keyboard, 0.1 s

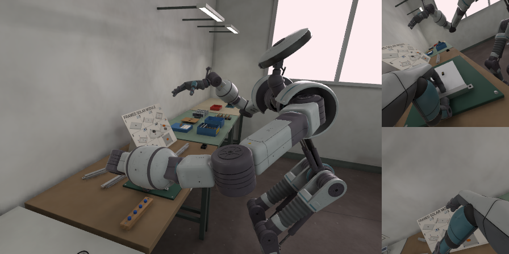R -44 220 1414, -49 43 -76, -81 9 58, 119, tips 21 -14 152, 30 130 154, 6 130 155. L -161 571 882, 21 96 17, -25 22 -94, 6, tips 25 -39 133, 27 -74 135, 8 -55 81. Camera 1385, 1 30 95, 100 -4 0

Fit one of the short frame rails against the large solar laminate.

L> x2 thumb 0 2 1 index -1 -3 2
